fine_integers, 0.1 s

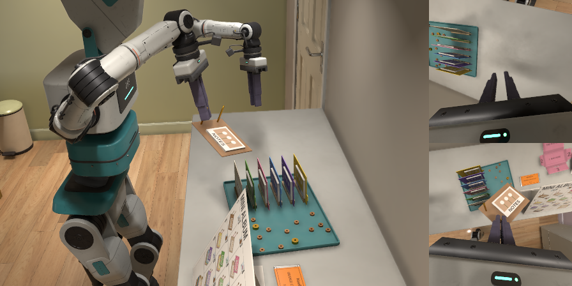R 417 -187 1200, 21 -6 -98, -20 -98 2, 4. L 542 253 1036, 6 -22 -97, -49 84 -22, 22. Base. Camera 592 -1345 1761, -12 87 -49, 99 10 -6
41661,-18676,119955,30726,-3020,3305,385,54199,25343,103575,-8015,30106,-3575,2188,0,0,0

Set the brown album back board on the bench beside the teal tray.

41578,-15469,118249,31421,-529,3407,43,54196,25314,103612,-8005,30111,-3565,2188,0,2,3
